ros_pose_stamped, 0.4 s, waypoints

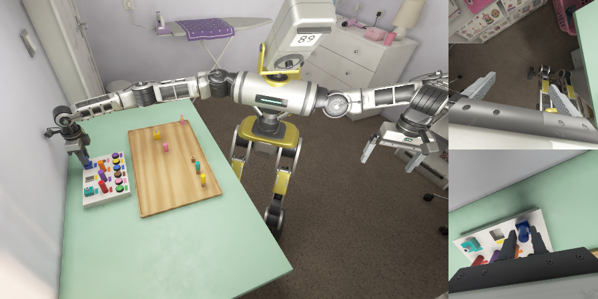R 394 -682 78, 0 0 -100, -84 -54 0, 29. L 282 372 297, 0 0 -100, 0 -100 0, 110. Base. Camera 901 56 781, -71 -21 -67, -30 95 3
right_pose: {position: {x: 0.3939, y: -0.6825, z: 0.0776}, orientation: {x: -0.878, y: 0.479, z: 0.000, w: 0.001}}
right_gripper: {position: 0.0286}
left_pose: {position: {x: 0.2822, y: 0.3720, z: 0.2970}, orientation: {x: -1.000, y: 0.000, z: 0.000, w: 0.000}}
left_gripper: {position: 0.1100}
base: {forward: 0.0000, left: 0.0000, turn_left: 0.000}

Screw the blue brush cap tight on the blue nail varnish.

right_pose: {position: {x: 0.3932, y: -0.6828, z: 0.0766}, orientation: {x: -0.878, y: 0.479, z: 0.000, w: 0.001}}
right_gripper: {position: 0.0167}
left_pose: {position: {x: 0.2821, y: 0.3719, z: 0.2970}, orientation: {x: -1.000, y: 0.000, z: 0.000, w: 0.000}}
